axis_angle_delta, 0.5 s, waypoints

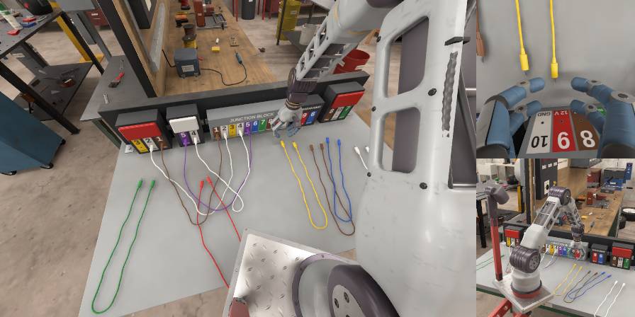R 799 153 61, 1 1 -100, -42 91 0, 35, tips 19 -22 142, 18 29 140, -18 29 140, -18 -30 140. Base. Head 16 55. Camera 243 210 594, 55 16 -82, 28 -96 0

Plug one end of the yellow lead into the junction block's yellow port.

gripper: 2.1; thumb: 0.0 0.3 0.4; index: 0.0 -1.0 0.6; middle: 0.0 -1.4 0.5; ring: 0.0 1.4 0.5
base: 0.0 0.0 0.0
